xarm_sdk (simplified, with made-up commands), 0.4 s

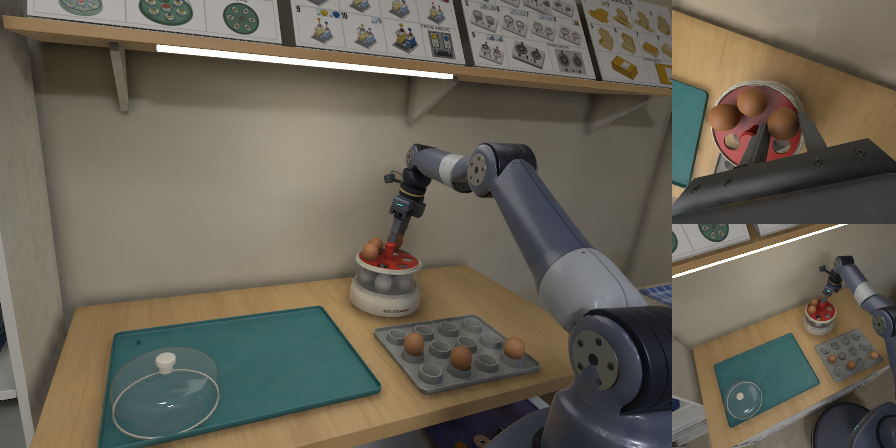R 707 -266 176, 20 7 -98, 35 -93 1, 42. Base. Camera -58 563 540, 75 -60 -29, -61 -79 7
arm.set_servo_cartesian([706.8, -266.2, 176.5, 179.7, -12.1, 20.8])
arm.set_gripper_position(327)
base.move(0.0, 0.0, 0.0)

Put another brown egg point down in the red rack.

arm.set_servo_cartesian([706.4, -263.4, 173.4, 179.7, -12.1, 20.8])
arm.set_gripper_position(280)
